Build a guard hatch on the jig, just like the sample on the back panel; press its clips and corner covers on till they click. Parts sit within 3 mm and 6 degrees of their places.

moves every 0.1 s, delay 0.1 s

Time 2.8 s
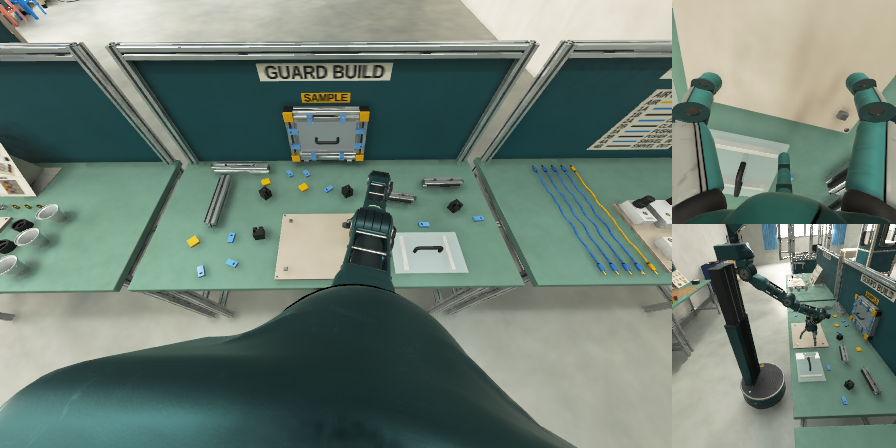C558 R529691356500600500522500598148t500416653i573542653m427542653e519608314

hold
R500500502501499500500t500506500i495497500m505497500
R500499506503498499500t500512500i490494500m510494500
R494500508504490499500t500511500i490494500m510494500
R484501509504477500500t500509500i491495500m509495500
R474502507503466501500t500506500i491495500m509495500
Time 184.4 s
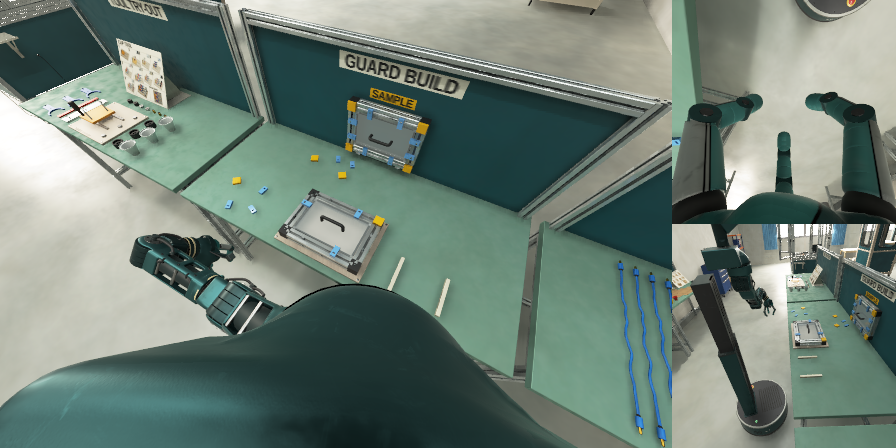C558 R402677319500600501434501425058t500463652i533519652m468519653e450620278

R503501504 B485498508
B495498503
B501498508
B503498520
R499500500 B504498533
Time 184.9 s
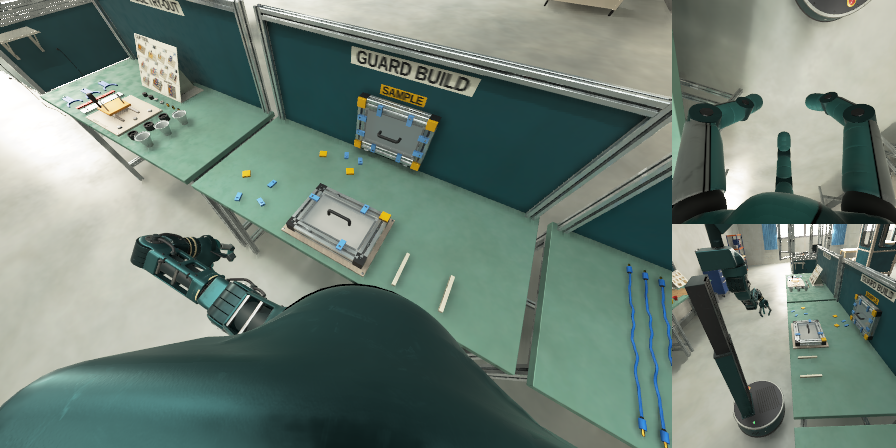C558 R402677319500600500434500425058t500463652i533519652m468519653e449621274

B504498544
B505498553
B507498561
R500500500500499500500 B508498568
B508498575
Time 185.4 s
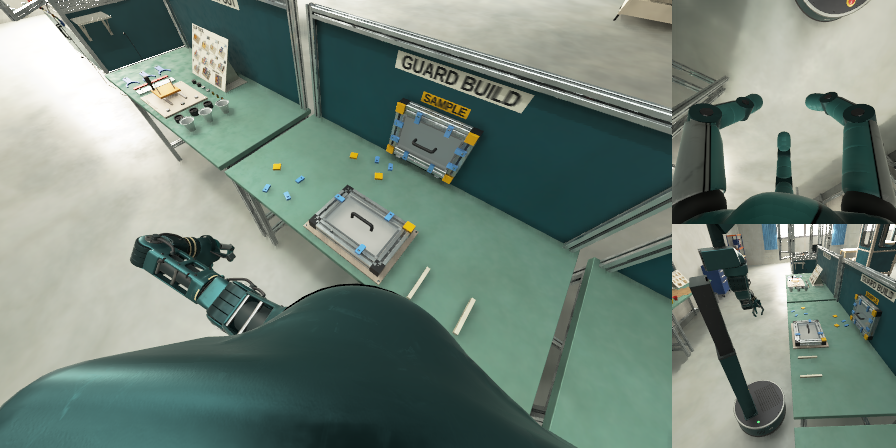C558 R402677319500600500435500424058t500463652i533519652m468519653e448621274

R500500500 B508498581
B509499584
B510499586
B510499586
B509499586
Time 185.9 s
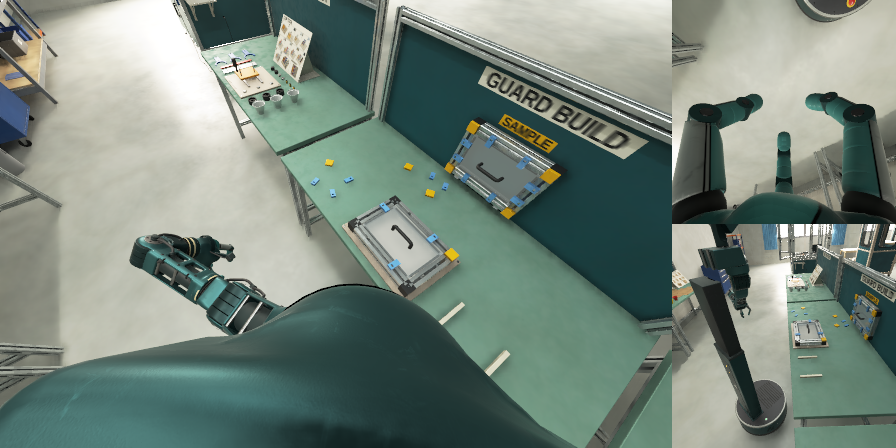C558 R402677319500600500435500424058t500463652i533519652m468519653e449621274

B509499583
B509498577
B508498571
B507498565
B507498555
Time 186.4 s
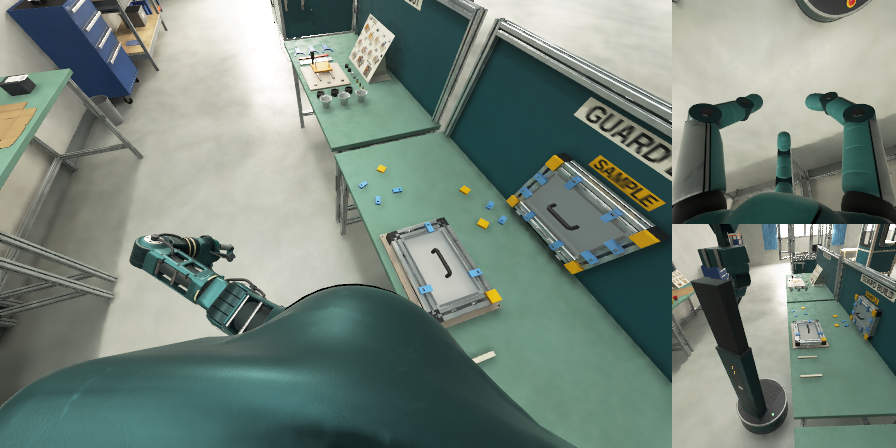C558 R402677319500600500435500424058t500463652i533519652m468519653e448621274

R501500500 B507498545
B506498534
B504498523
R501500501 B503498511
R501500501500501500500 B506498502
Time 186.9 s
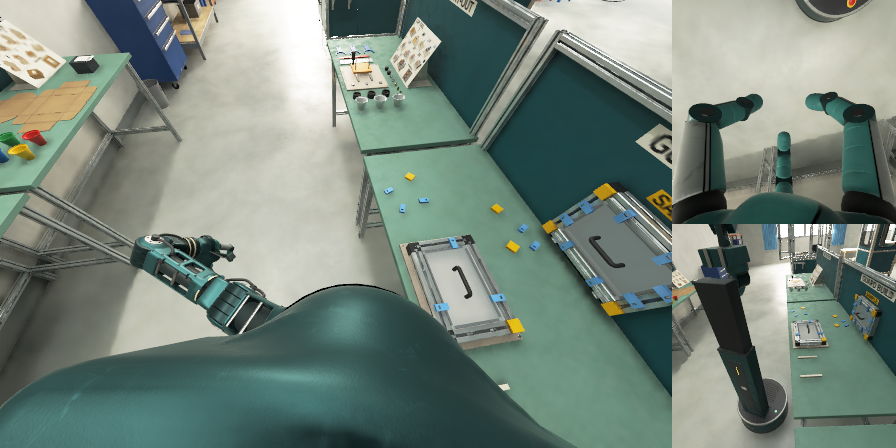C558 R402677319500600500435500424058t500463652i533519652m468519653e448621274

B512498498
B521498502
R501500503 B530498507
B539499513
B546499515
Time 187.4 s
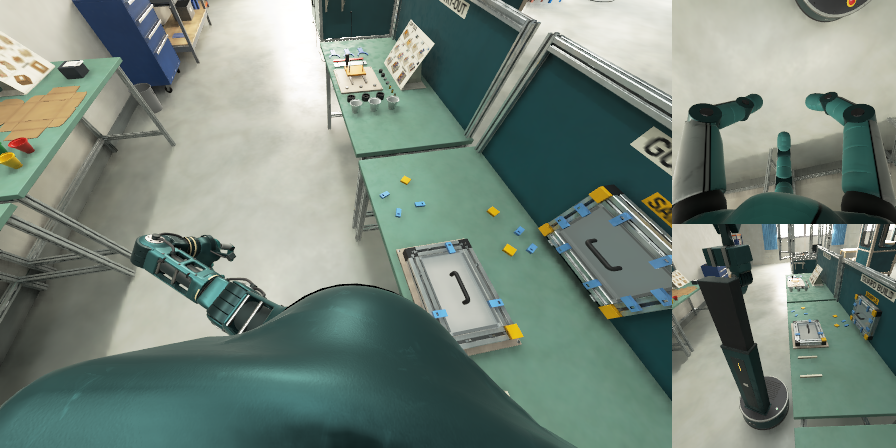C558 R402677319500600500434500425058t500463652i533519652m468519653e448621275

B553500515
B559500514
B563501513
B567501512
B569502511
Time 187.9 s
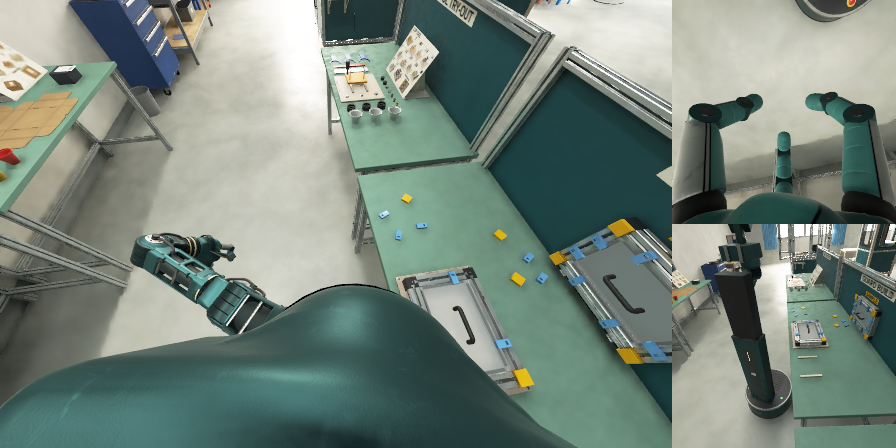C558 R402677319500600500434500425058t500463652i533519652m468519653e448621271

B571502509
B571502507
B570502506
B568502505
B564502503
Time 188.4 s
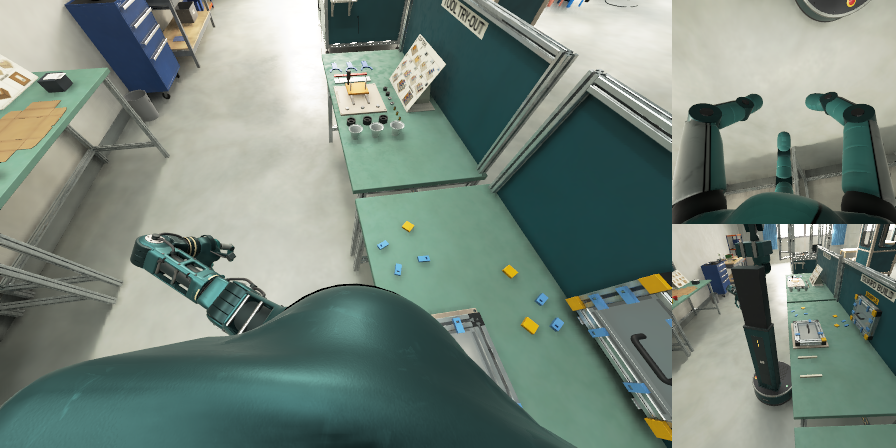C558 R402677319500600500434500425058t500463652i533519652m468519653e448620274

B560502502
B554502501
B547502499
B540502498
B532501497
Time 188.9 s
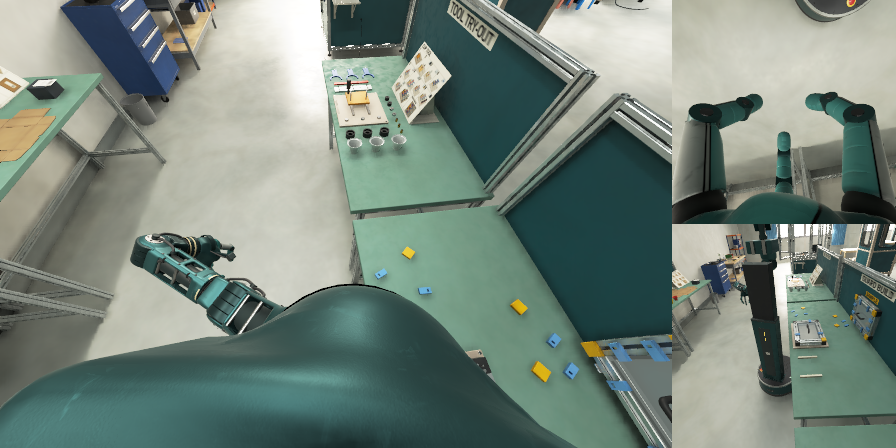C558 R402677319500600500434500425058t500463652i533519652m468519653e448620273

B523501497
B514501497
hold
hold
hold
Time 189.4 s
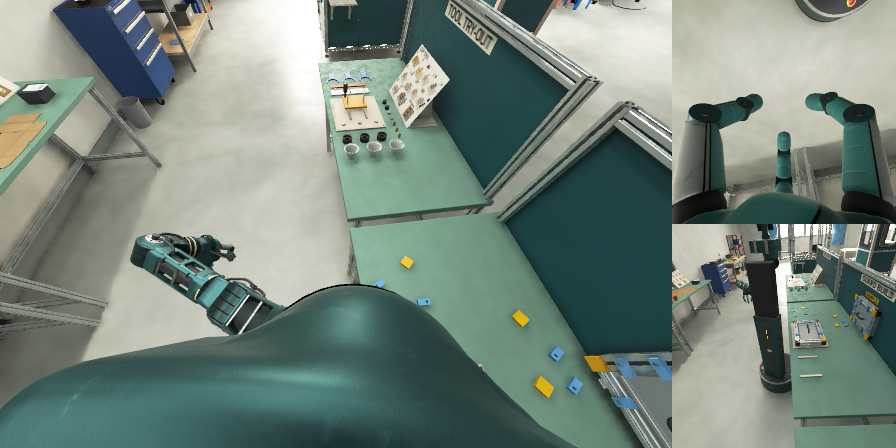C558 R402677319500600500434500425058t500463652i533519652m468519653e448620274

hold
hold
hold
hold
hold
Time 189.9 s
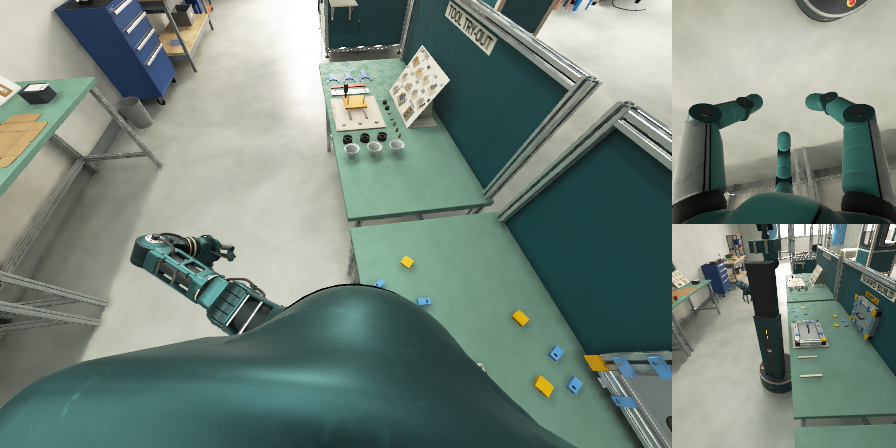C558 R402677319500600500434500425058t500463652i533519652m468519653e448620274

B500500500
B500500497
B501500491
B503500482
B505500472
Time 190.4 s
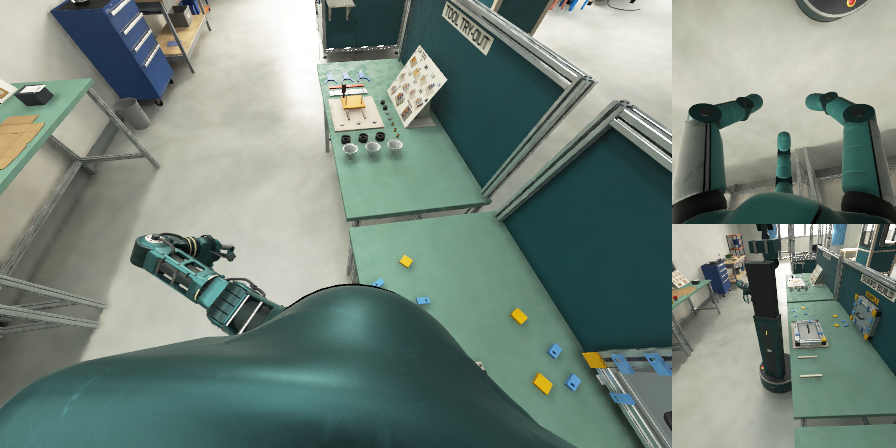C558 R402677319500600500434500425058t500463652i533519652m468519653e449621275

R501500502 B506500462
B508500453
B509500446
R501500500 B510499439
B511499433
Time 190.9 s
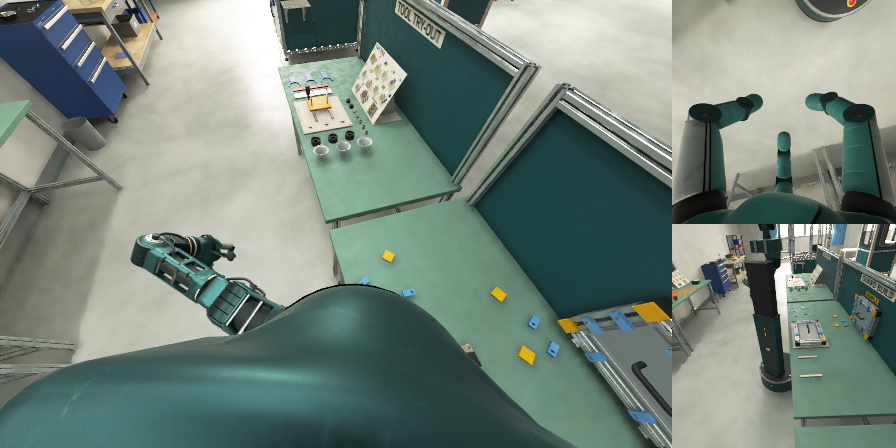C558 R402677319500600500434500425058t500463652i533519652m468519653e449621274

B512499427
R501500501 B512499423
B513499419
B514499417
B514499415
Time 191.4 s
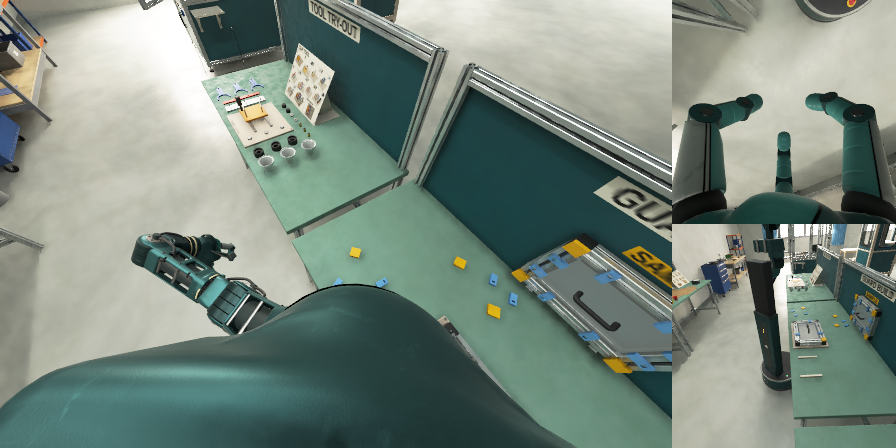C558 R402677319500600500434500425058t500463652i533519652m468519653e449621274

R501499500 B514499414
B514499414
B514499416
B513499419
B513499424
